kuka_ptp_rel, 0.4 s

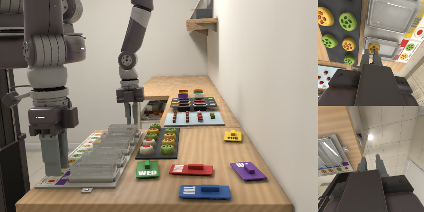R joints 47 35 44 111 0 -9 -48, 225 -369 108, 0 0 -100, 0 -100 0, 28. L joints 2 44 47 108 1 -20 -92, 276 195 64, 1 1 -100, -100 0 -1, 15. Torso joints 915. Base. Camera 487 -948 330, -9 98 -18, 100 9 -4

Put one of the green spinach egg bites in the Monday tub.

R: PTP_REL {A1 -0.03, A2 0.07, A3 -0.04, A4 -0.09, A5 0.04, A6 0.09, A7 -0.01}
L: PTP_REL {A1 9.79, A2 0.83, A3 -6.83, A4 -5.66, A5 0.27, A6 11.60, A7 -10.14}
L: GRIP(49.6)
